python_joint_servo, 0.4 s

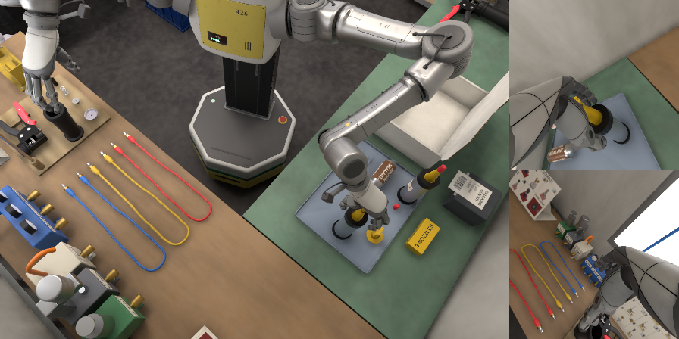R joints 75 76 -28 108 -99 101 -135, 542 -280 358, 0 0 -100, 100 0 0, 104, tips 9 -10 133, 25 112 135, 7 113 135, -11 113 131. L joints 104 90 -114 120 69 -87 127, 571 513 161, 1 -1 -100, -23 -97 1, 70, tips 12 -8 133, 26 -94 135, 7 -94 135, -11 -43 71. Torso joints 571. Base. Camera 914 295 1057, -40 -9 -91, -29 96 3
right.servo_j([1.305, 1.333, -0.490, 1.882, -1.722, 1.762, -2.360])
right.gripper.move(0.104)
right.move_thumb(0.009, -0.010, 0.133)
right.move_index(0.025, 0.112, 0.135)
right.move_middle(0.007, 0.113, 0.135)
right.move_ring(-0.011, 0.113, 0.131)
left.servo_j([1.815, 1.571, -1.986, 2.093, 1.213, -1.510, 2.218])
left.gripper.move(0.070)
left.move_thumb(0.012, -0.008, 0.133)
left.move_index(0.026, -0.094, 0.135)
left.move_middle(0.007, -0.094, 0.135)
left.move_ring(-0.011, -0.043, 0.071)
torso.move(0.571)
base.move(0.000, 0.000, 0.000)

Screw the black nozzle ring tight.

right.servo_j([1.306, 1.334, -0.489, 1.881, -1.719, 1.763, -2.360])
left.servo_j([1.822, 1.352, -1.963, 1.780, 1.688, -1.799, 2.798])
left.move_thumb(0.011, -0.008, 0.133)
left.move_index(0.026, -0.093, 0.135)
torso.move(0.570)
